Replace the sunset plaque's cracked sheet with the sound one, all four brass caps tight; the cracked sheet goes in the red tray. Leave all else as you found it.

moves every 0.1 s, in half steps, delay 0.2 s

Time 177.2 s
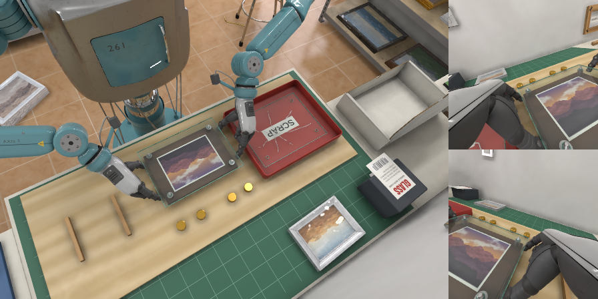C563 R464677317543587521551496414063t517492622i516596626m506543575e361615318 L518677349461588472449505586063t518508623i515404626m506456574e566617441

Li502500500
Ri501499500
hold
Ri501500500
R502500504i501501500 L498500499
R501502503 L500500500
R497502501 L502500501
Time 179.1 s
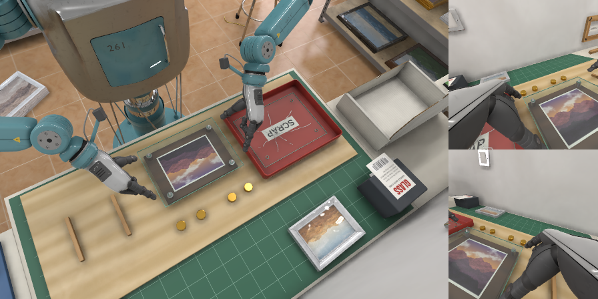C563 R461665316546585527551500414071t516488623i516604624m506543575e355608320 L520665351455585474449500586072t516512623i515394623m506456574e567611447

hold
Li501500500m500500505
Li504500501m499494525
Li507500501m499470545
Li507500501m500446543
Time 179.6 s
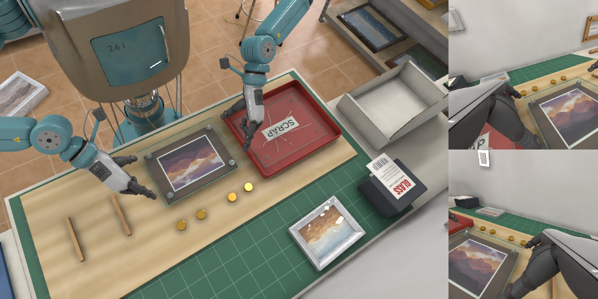C563 R461665316546585527551500414071t516488623i516604624m506543575e355608320 L520665351455585474449500586072t516512623i517394624m506457582e567611447

Lm501449525
Lm501464506
Lm501483500
hold
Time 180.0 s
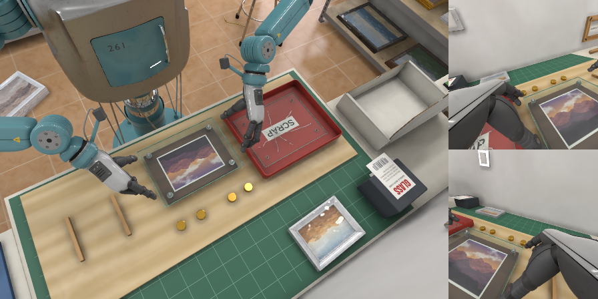C563 R461665316546585527551500414071t516488623i516604624m506543575e355608320 L520665351455585474449500586096t516512623i523396625m506401626e567611447

hold
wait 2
Ri501502500m500500505
Ri504502500m499506524
Ri507501500m499531544
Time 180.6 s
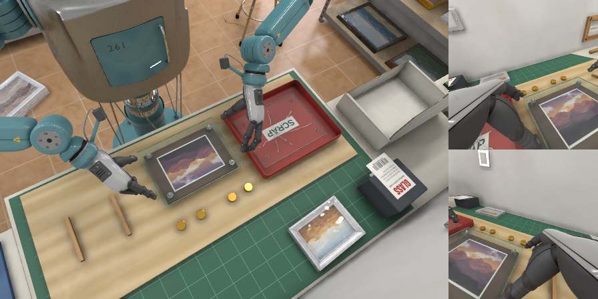C563 R461665316546585527551500414071t516488623i516605624m506543576e355608320 L520665351455585474449500586096t515512623i523396625m506394625e567611447

Ri507500500m500557543
Ri504500500m501551526
Rm502535506
Rm501515499
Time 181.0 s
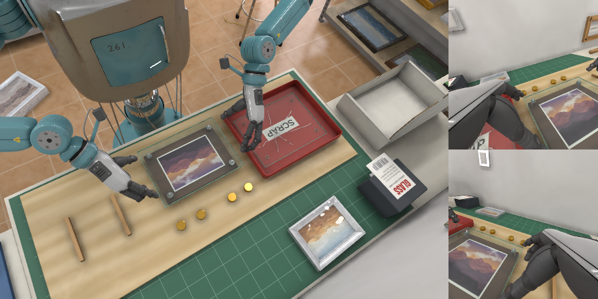C563 R461665316546585527551500414096t516488623i523605624m505591626e355608320 L520665351455585474449500586096t515512623i523396625m506394625e567611447

hold
R503500495498498503500t500503501i500492501m500496500 L500498496499502497500t500493502i500503501m500503500
R516496482488488507500t500509501i500487501m500489500e524482489 L505496477500512488500t500487502i500509501m500509500
R532492468480478513500t500511501i500485501m500487500e545470482 L510494454501522477500t500485501i500511500m500512500e497474450
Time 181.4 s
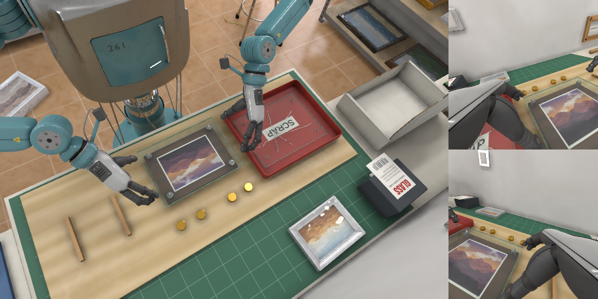C563 R461665316545585527552500414096t516488623i524604624m506605625e356608319 L520665351455586474450501587096t516511623i523396625m506394625e567610446

R548494455471466519500t499512500i500487500m500488500e566460476 L516494434503534466500t500489500m500512500
R558498447468458524500t499512500i500487500m500488500e587454475 L519496422504542460500t499492499i501503498m500512500
R564500439468456527500t500512500i500488500m500488500e598448480 L522498414507544459500t499490500i501506499m500512500
R566500435471458526500t500513500i500495500m500488500e603450488 L523500410509542460500t500488500i500511500m500512500
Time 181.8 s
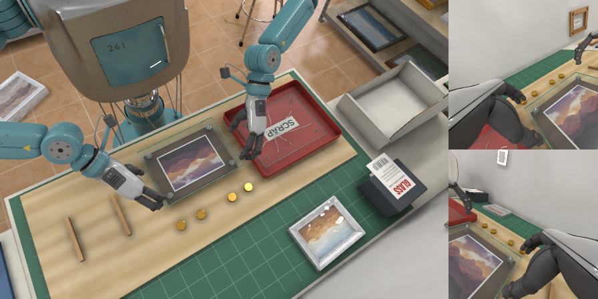C563 R470664307528594518570493429070t515502624i523585625m506589625e369600315 L524664339470594484471507596072t515495625i523408625m506409625e565604433

R566508435474458526500t500511500i500495500m500495500 L521510409509542463500t500490500i500512500m500511500
R561522439476462525500t500504500m500495500 L521524416509540468500t500498500i500510500m500505500
R543544459483470520500t500503500 L516544442508530477500t500498500i500505500m500504500
R523556479490480512500t500501500m500499500 L508556469505518484500t500501500i500501500m500501500
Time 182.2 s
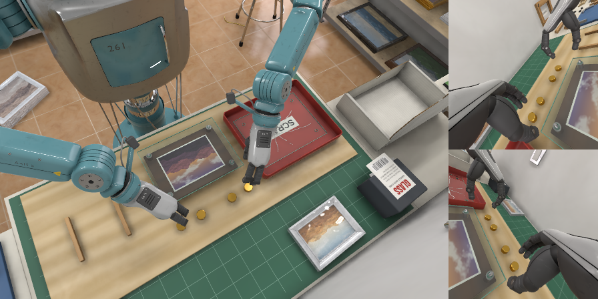C563 R483667293506600505589497454048t515515624i523577625m506579625e391594313 L529667321493600497503503600048t515484625i524421625m506422625e557598412

R507538493494490506500t500507499i500496499m500497499 L502540489501510491500t500493499i500502500m500505499
Rt500501500i500499500m500499500 L501514498500504496500t500500499i500501500m500501500
R500500500t500507499i500496500m500496499 L502500501t500493499i500505499m500504499
R500500500t500498501i500502501m500501501 Lt500501500i500501500m500498500
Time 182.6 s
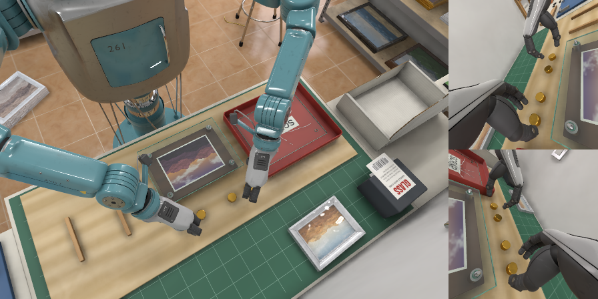C563 R486674291500600500593500463041t515519624i523574625m506575625e398599313 L531674317500600500512500599042t515481624i524423626m506425625e554603406

Rt500498500
hold
R500502500m500501500 L500502500i500499500
R500512500 L501512503
R501522498 L501522503
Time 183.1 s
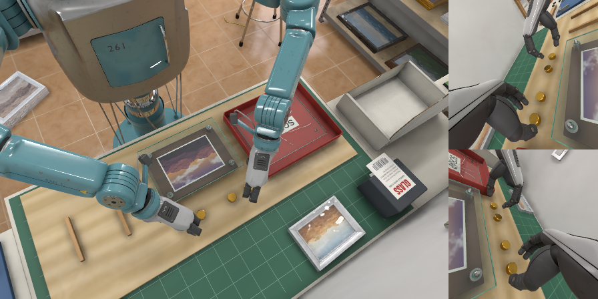C563 R486674291500600500593500463044t515518624i523576626m506576626e398599313 L531674317500600500512500599043t515482624i524424625m506424625e553603406

R501526498 L501526503
R501522498e506506502 L500522500
R500518500 L500518500
R500516500 L500516500
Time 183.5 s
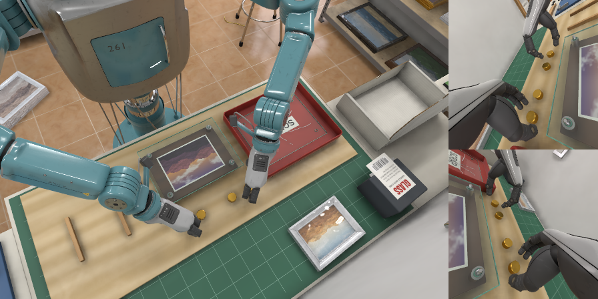C563 R486679290500600500593500463044t515517624i523576626m506576625e399601313 L531679317500600500512500599043t515482624i524424625m506424625e553605406

hold
hold
hold
hold
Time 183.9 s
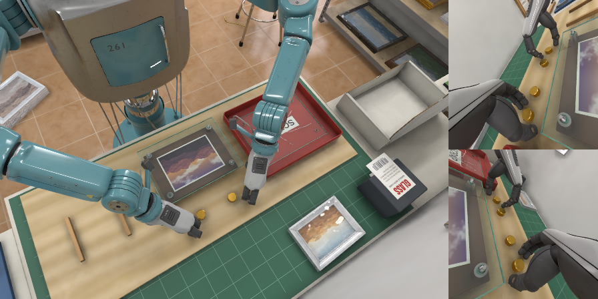C563 R486681290500600500593500463044t515517624i523576626m506576625e400602313 L531681317500600500512500599043t515482624i524424625m506424625e553606406

hold
Rt500503501i500496500m500497500 Lt500497500i500503500m500503500
Rt500505501i500494500m500495500 Lt500496500i500505500m500504500
Rt500505500i500494500m500495500 Lt500496500i500505500m500504500
Rt500506500i500494500m500495500 Lt500496500i500505500m500504500
Rt500506500i500494500m500495500 Lt500497500i500505500m500504500
Rt500505500i500494500m500495500 Lt500497500i500505500m500504500
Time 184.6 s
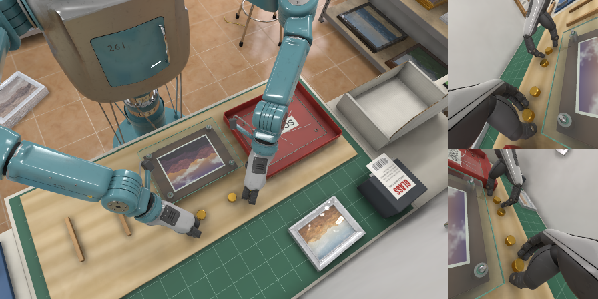C563 R486681290500600500593500463034t515522625i523570626m506572625e400602313 L531681317500600500512500599035t515478624i524429625m506428625e553606406

Rt500505500i500493500m500495500 Lt500497500i500505500m500504500
Rt500505500i500493500m500495500 Lt500497500i500505500m500504500
Rt500505500i500493500m500495500 Lt500496500i500505500m500504500
Rt500500499i500499499m500495500 Lt500496500i500505500m500504500
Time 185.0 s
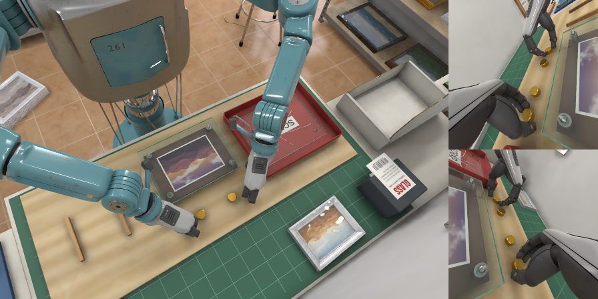C563 R486681290500600500593500463022t515527625i524563626m506565625e400602313 L531681317500600500512500599026t515475624i524435625m506432625e553606406

Rt500500499m500495500 Lt500496500i500505500m500504500
Rt501508498i499494498m500498499 Lt500501500i500501500m500504500
Rt501516497i499491498m500497498 Lm500504500
Rt501516496 Lt500495499i499504499m500501500
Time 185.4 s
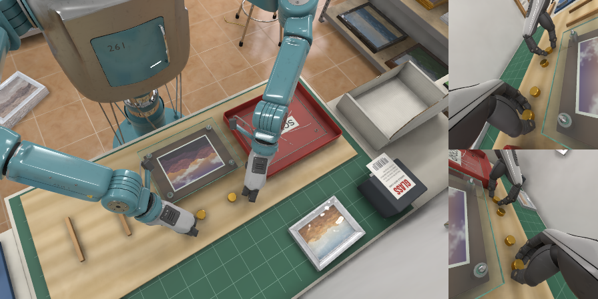C563 R486681290500600500593500463020t515526625i524561625m506561626e400602313 L531681317500600500512500599019t515472624i524439626m506437625e553606406

Rm500496498 Lt501487497i499507498m500502499
Rm500495497 Lt501486497m500502498
R500496500i498491497m499494497 L500496500m500503498
R500476500 L500476500i498507498m500505498e502484504
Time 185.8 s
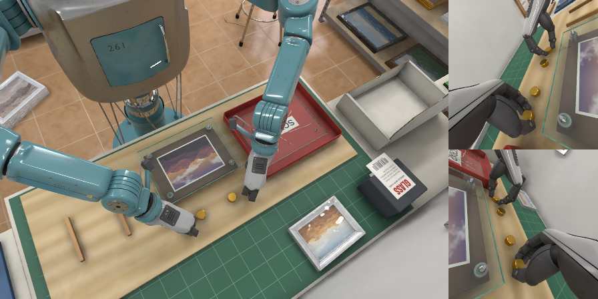C563 R486681290500600500593500463017t514530624i524560626m507563625e400602313 L531681317500600500512500599018t515472624i524440626m506438625e553606406

R499454502500494500500t503514496 L500454500499494502500t501488497
R498446503500474500500m500494498 L498446503500474500500e505474508
R500446504500452500500e474530495 L495446504500456500500e503476507
R497452508500436500500t502515496e479560496 L494452506500442500500t502487496i499508497e497472498
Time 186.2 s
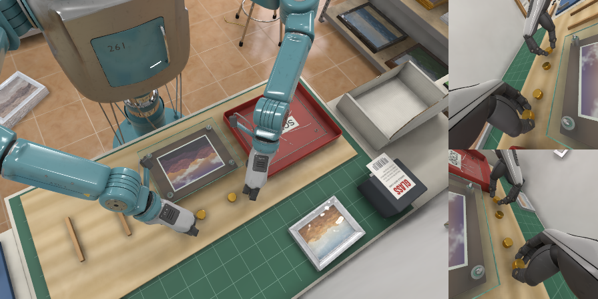C563 R486675291500600500594500466016t514530624i524560626m506562625e397600313 L531675317500600500508500600017t515471624i524440626m506438625e554602407

R490464515500418500500t502516496i498490497m500493498e498564499 L489462514500428500500t502485496i499509497m500506498
R486476525500406500500t502517495i498489497m500493497 L481474521500416500500t502484495
R487486532500398500500 L477488528500410500500m499507497
R486494536500396500500 L475496531500408500500e458492451
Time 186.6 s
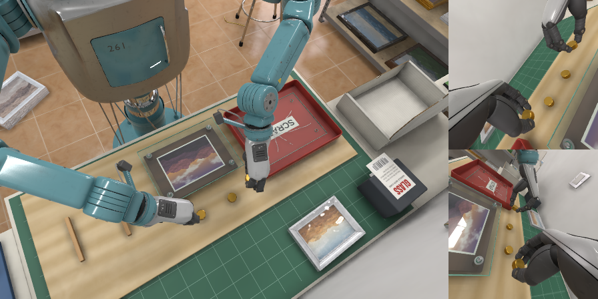C563 R484666293500600500599500516016t515530624i524560626m506562625e396611313 L529666320500600500464500593017t515471624i524440626m507438625e552597405

R484500540500396500500t503518495 L473500535500408500500t502485496e451496447
R484500540500396500500 L473500535500406500500e447500446
R485504538499394502500 L474504533502406501500e440504445
R487504535497404501500 L476506530502414501500e445508452
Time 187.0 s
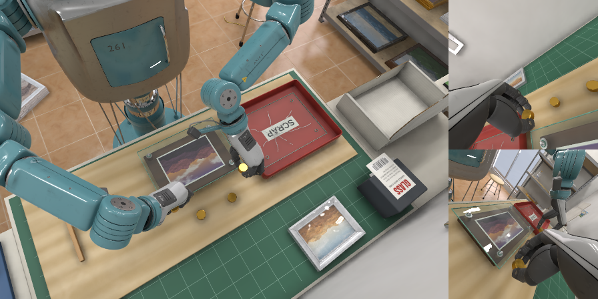C563 R481665300501600501562499578016t514530625i525560626m506562625e411613316 L523665326500600499414500551016t515470624i524440626m506438625e543596395

R489510528497438501500 L481514526503446499500
R490516520499474502500 L485518519503478499500
R493514510 L491514511
hold
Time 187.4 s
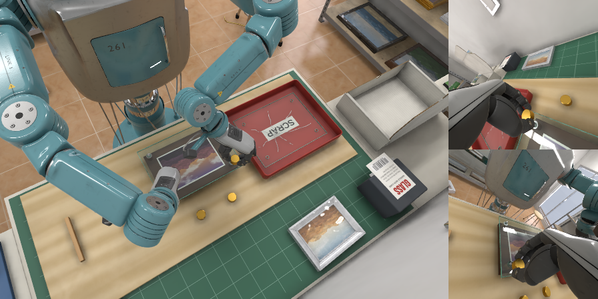C563 R478666307501600501512499599016t514530625i525560626m506562625e421614321 L519666332500600500400500504016t515470624i524441626m506438625e536598389

R500500500499500502500
hold
R500500500
hold
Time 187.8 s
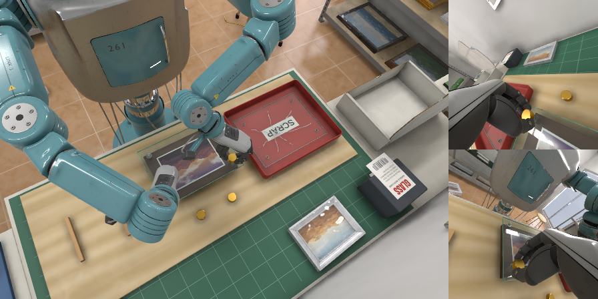C563 R478668308500600501510499599016t514530625i525560626m506562625e421614320 L518668333500600500400500504016t515470624i524441626m506438625e536599388

hold
R500502500 L498500499
hold
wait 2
R499502502 L502506501
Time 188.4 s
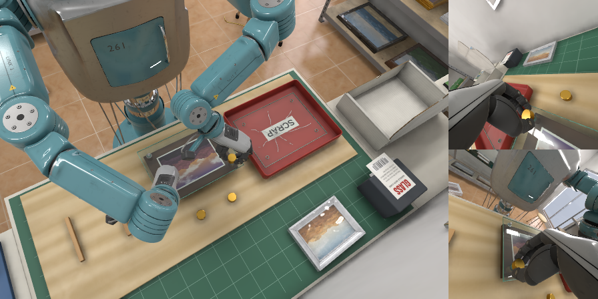C563 R478668308500600500510500599016t514530625i525560626m506562625e421614321 L518668333500600500400500504016t515470624i524441626m506438625e535599388

R499506502t504517495i497489496 L504510500
R499510502 L504512500
R501510503 L502512501
R500510500 L500512500
R500508500 L500508500
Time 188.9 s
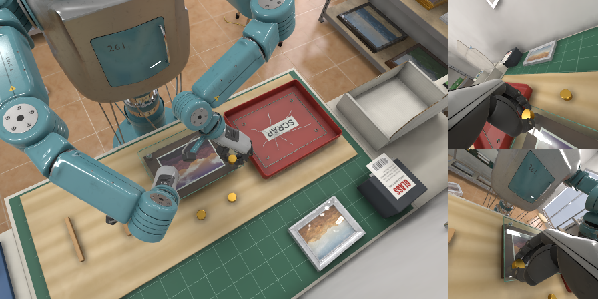C563 R478669308500600500510500599016t516530625i524560626m506562625e421615320 L519670333500600500400500504016t515470624i524441626m506438625e536600388

R500506500 L500504500
hold
hold
R499502497500528500500t502519494e463494483 L500502500500526500500t502484495i498510497
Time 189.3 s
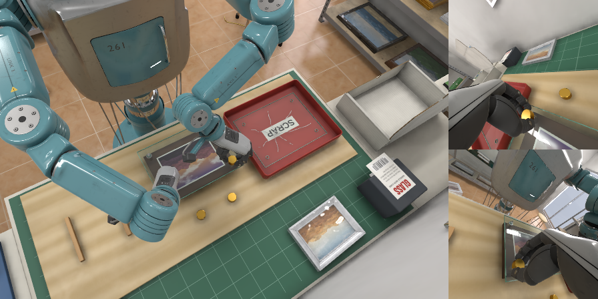C563 R478671309500600501510499599016t516530625i524560626m506561625e421616321 L519671333500600500400500504016t515471624i524441625m506438624e536601388

R501502498500556500500 L500502500500556500500t502483495
R500500500498580499500i498488496 L502502501500582500500e550478544
R500500500500594500500 L502502501499596502500
R502500501500600500500 L503502502502604501500e562484566
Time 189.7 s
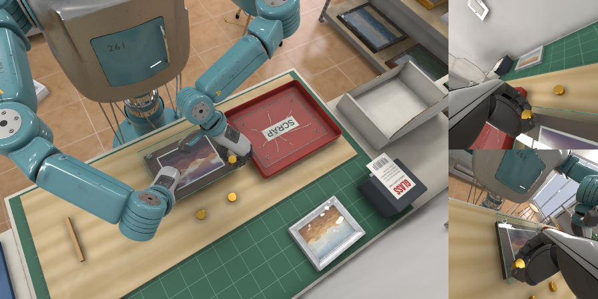C563 R478671309500600500543500590016t515530625i524560626m506562625e408615316 L519671333500600500407501537016t516471624i525441626m506439624e541598393

R502500501500600500500 L503502502502606501500e560488572
R502500501501594498500 L503502502500602500500
R502500501501588498500e446460496 L505502503500596500500e539490561
R502500501500582500500 L505502503500588500500
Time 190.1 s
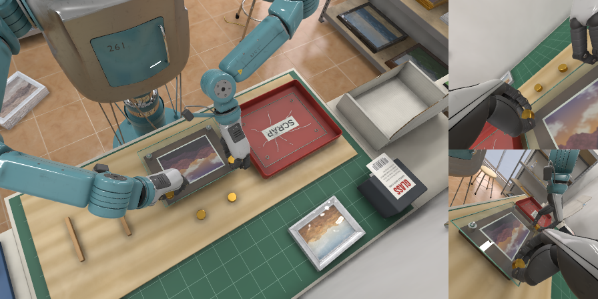C563 R478671309499600500591501541016t515530625i524559626m506562625e389613313 L519671333500600500457500590016t516471624i525441626m506439624e553596407

R502500501500576500500e481464500 L505502503502582501500e514480530
R501500503500572500500e487498501 L505502503502576501500e500468512
R501500503501564498500e494522501 L506502502500566500500t499485495i497512495m501506498
R502500501500560500500 L506502499500556500500e506510506
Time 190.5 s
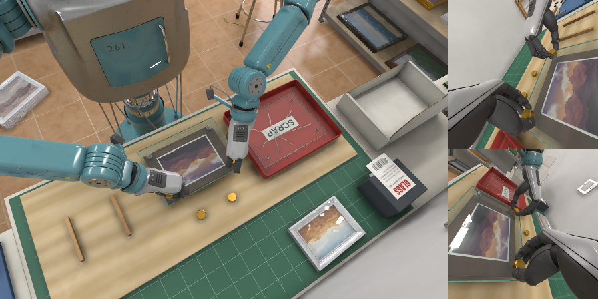C563 R478671309500600500599500487016t514530625i524559626m506562625e384606312 L519671333500600500516500599016t517469624i525440626m506438624e556591413

R502500501500558500500 L506502499500552500500e517554511
R503500502502564501500 L506502502500558500500e518582509
R502500504502574501500 L506500502500568500500e509592501
R502500504502584501500 L508502503502576501500
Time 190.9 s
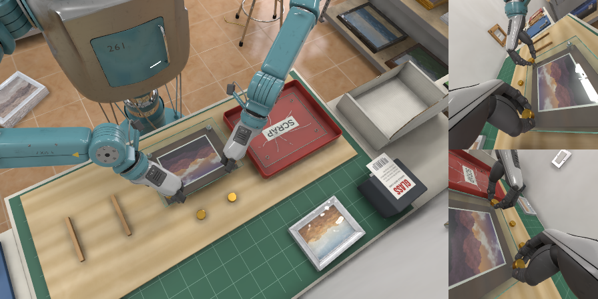C563 R478671309500600500584500446016t514530624i524559626m506562625e386609312 L519671333501600500554500584016t516470624i525440626m507438624e558599415

R502500504499594502500 L508502503501586503500
R502500504501602503500t505519494 L506502502500596500500
R502500504501608503500e599510516 L506502502500600500500
R503500502501608503500 L506502502500602500500
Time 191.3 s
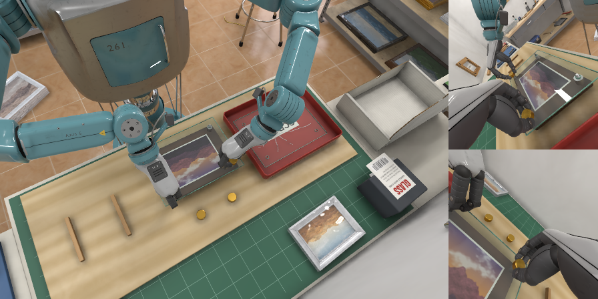C563 R478671309501600500534500406016t514530624i524559626m506562625e399613314 L519671333500600500592500538016t516470624i525440626m507438625e555612408

R502502504501608503500e597494530 L507502500500604500500
R502502504502592501500e586476529 L504502500502590501500
R502502504501554503500 L503502499503552499500
hold
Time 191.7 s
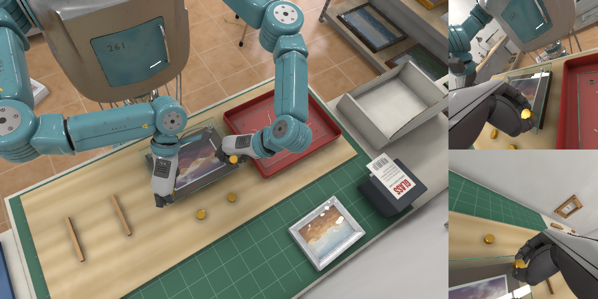C563 R479671309501600500463500407016t514530624i524559626m506562625e417611319 L520671333499600499595500469016t515469624i525440625m507437625e539614391

hold
R501500503502498501500t505516496i498490497 L501498498500496500500t501487496i498509497m499506498
R499498502502490501500t502507499i499496499m500497499 L498496496500490500500t500495499i499504499m500503499
R498498499502468501500t500499500i500501500m500501500 L498496496500468500500t500501500i500499500m500499500
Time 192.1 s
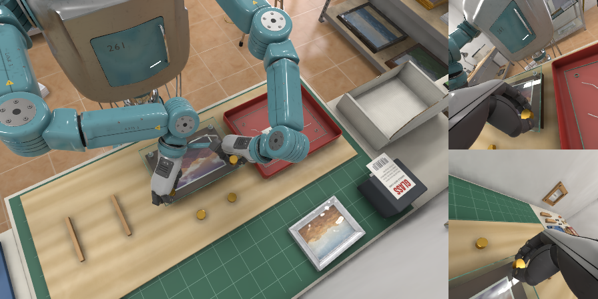C563 R478671309500600499456499410016t514530624i524559626m506562625e420611319 L520671333500600500593500462016t515470624i524440625m507437625e536614389

R498498499503444499500e457480482 L498496496500444500500t500501500e554494545
R500500500502420501500t499499500i500501500m500502500 L498498499500420500500t500501500i500499500m500498500
R498500499500402500500t499499500i500502500m500503500 L498498499500406500500t500502500i500498500m500498500
R497500501500396500500t499496499i500505499m500505500e409482479 L498496499500400500500t500504500i500496500m500496500e568484582
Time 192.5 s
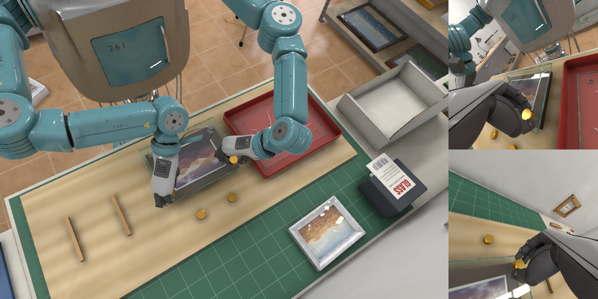C563 R479671309500600500491500400020t515527625i525561626m506564625e411607316 L520671333500600500600500498020t514472624i525438626m507436625e546614398

R496498500500396500500t500492499i499512499m500508500 L498496499499402502500t501508500i500490499m500494500
R498498499502398501500t500494499i499509499m500505500 L498498499499404502500t501506500i499491499e539460561
R499500497503400499500t501498500 L498500499499408502500t501502500i499495500e523442541
R501500498501414498500i500501500 L498498499499420502500
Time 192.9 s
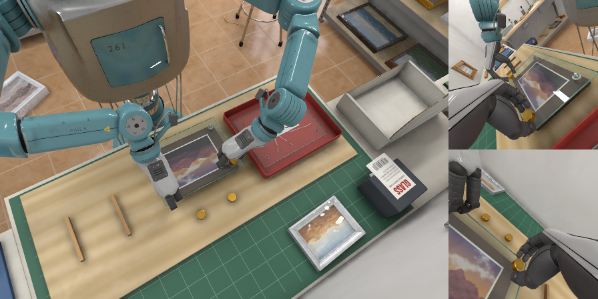C563 R478671309499600500562500421035t514521624i524571626m506571625e393604312 L519671333501600500577499563034t515478624i525430625m507430625e558608413

R499500497501428498500 L500500500499432502500t500499500e498436506
R501500498500436500500e487476501 L500500500499438502500
R499500497500438500500 L499500502502438501500
R501498498500438500500 L499500502502434501500
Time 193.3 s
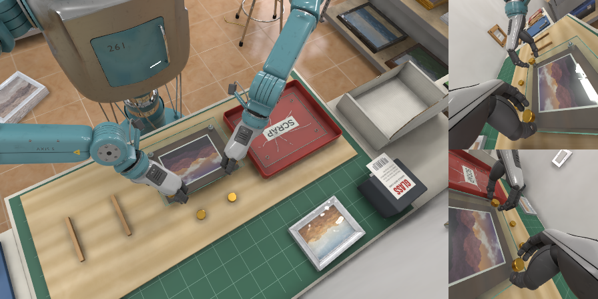C563 R478671309500600500594501466035t515522624i524572626m506571625e386601312 L519670333501600500536500593034t515478624i524429626m507429625e558596415

R502498497500436500500 L501500498500432500500
R503500499500430500500e506554499 L501500498497426501500e488510478
R500502500500426500500 L501500498497418501500
R497502501501418498500 L499498497498410499500
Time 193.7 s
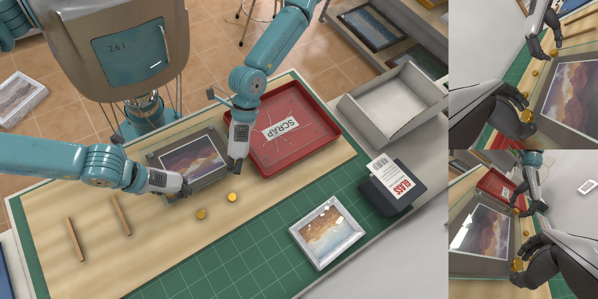C563 R479670309499600500599501512035t515522624i524572626m506571625e386605312 L519671333500600501488499599034t515478624i524429626m507429625e556595412

R499500502501408498500 L498500499500402500500e456508436
R500502500500402500500 L500500500500396500500
R500502500500400500500 L500500500500394500500e440512430
R500502500498398499500 L500502500500394500500
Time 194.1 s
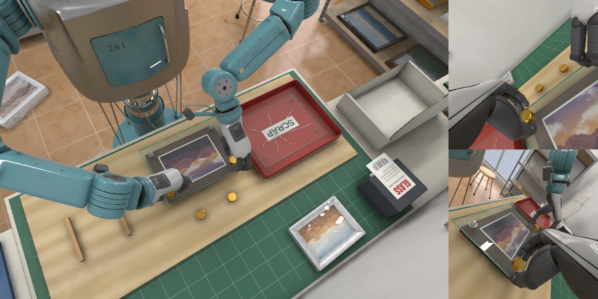C563 R478670309500600500573500569035t515522624i524572626m506571625e397614313 L519670333500600499427500569034t515478624i524429626m507429625e549597401

R500502500497396501500 L498502499500396500500
R500500500499424502500e599488535 L497502501502424501500e451518461
R500498500499466502500 L499502502503466499500
R499498497 L499500502501492498500
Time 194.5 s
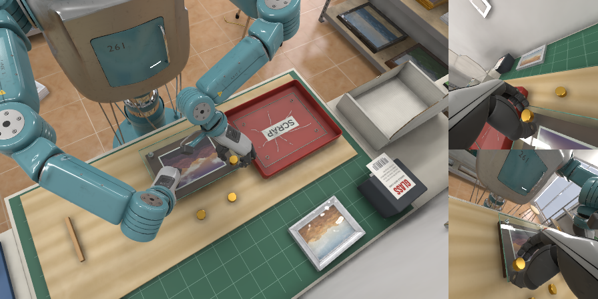C563 R478671309501600502514498599035t515522624i524572626m506571625e420615320 L519671333499600499400499507034t515478624i524429626m507429625e537602389

hold
hold
hold
Rt500501500i500498500 Li500502500m499501500
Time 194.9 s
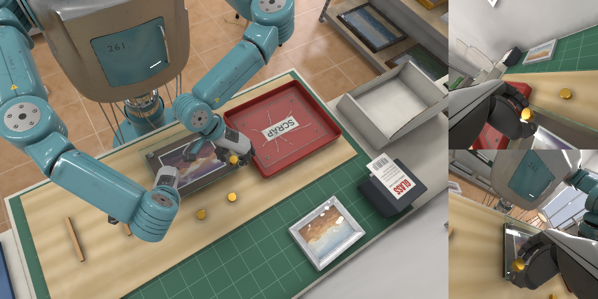C563 R478671309500600501511499599035t515522624i524572626m506571625e421614320 L519671333500600500400500503034t515478624i524429626m507429625e536602388

Rt500505500i500494500m500496500 Lt500496500i500506500m499505500
hold
Rt500505500i500494500m500496500 Lt500496500i500506500m500505500
Rt500504500i500494500m500496500 Lt500496500i500506500m500505500
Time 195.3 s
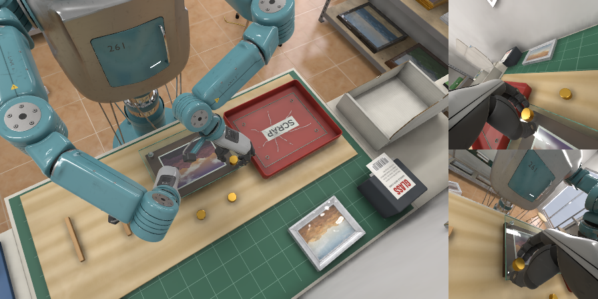C563 R478671309500600500511500599028t515525624i524567626m506568625e421614320 L519671333500600500400500503027t515475624i524433626m506433625e536602388

Rt500504500i500494500m500496500 Li500506500m501500500
Rt500504500i500499499m500496500 Lt500496501i500501500m500499500
Rt500504500m500501500 Lt500496500
Rt500504499i499495499m500498499 Lt500496500
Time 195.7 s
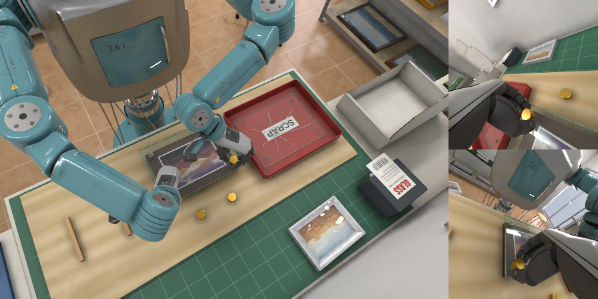C563 R478671309500600500511500599020t515529625i524564626m506565625e421614320 L519671333500600500400500503021t515471624i525437626m507434625e536602389

Rt501509497i499490498m500495498 Lt500494500
Rt501512496i498488497m500492497 Lt500495499i499505499m500503499
Rt501513496 Lt501491497i499508498m500506498
Rt501515495m499492497 Lt501486495i498511497m500508497
R500498500500518500500m499493497 L500500500500520500500
R500498500500544500500i498489497 L500498500500546500500t501485495i498510497m500507498
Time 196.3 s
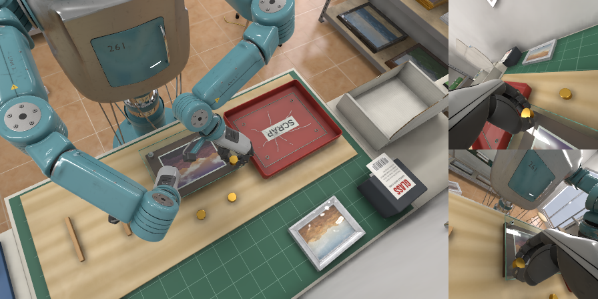C563 R478671309500600500511500599017t515531624i524563626m507564625e421614320 L519671333500600500400500503017t515468624i524437626m506435625e536602388

R500498500498572499500 L502496501500572500500t501489497i499508498m500505499
R502498501498592499500e392492468 L502498501500592500500e557476556
R502498501500600500500 L502498501499604502500t501488496
R502496501501600498500 L502498501501606503500t501486495i498509497m500506497e560482572
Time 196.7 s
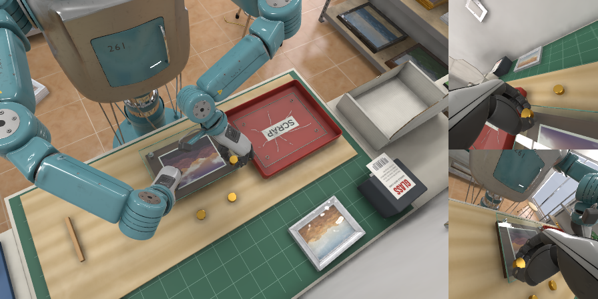C563 R478671309500600499546501589016t514532624i524562626m506564625e404614315 L519671333500600500409500541017t515468624i525438626m506435625e544599396

R504496500501598498500 L502498501502602501500t501484495i498510497m500507497
R504496500499594497500e444450495 L502498501500600500500t501483494e541490565
R502496501499582497500e469432499 L502498501499590502500
R502496501502570497500 L500496500499576502500
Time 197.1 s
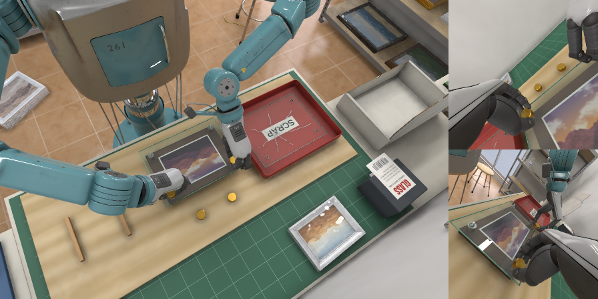C563 R478671309499600499593502537016t514531624i524561626m506563624e388608312 L519671333500600501461500592016t515468624i525438626m506436625e555596410

R502498501501564498500 L498498499500568500500e505480515
R500498500501562498500t504515495i498492497m500494498e507456504 L498500499500564500500
R499498502501560498500 L500498500500560500500t502485495m500506498
R500498500501560498500 L500496500500556500500t502487496i498508497m500505498e507524504
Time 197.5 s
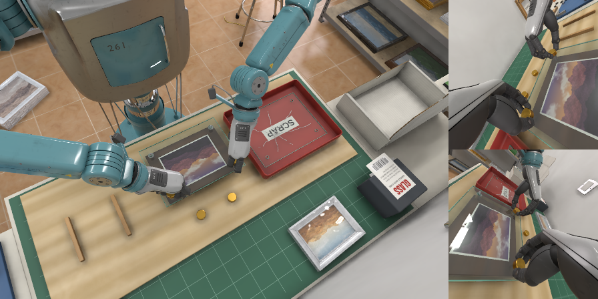C563 R479671309499600499599501488016t513531624i524561626m506563624e387596313 L520671333500600500515500599016t515468624i525438626m506436625e557593415

R502498501500564500500 L498498499500558500500t501488497i498507498m500504499e513564506
R502498501500572500500 L500500500500568500500e511588505
R502500501500582500500 L501500503500576500500e498586489
R501498503500592500500 L501500503500586500500t501486495i498508497m500505498
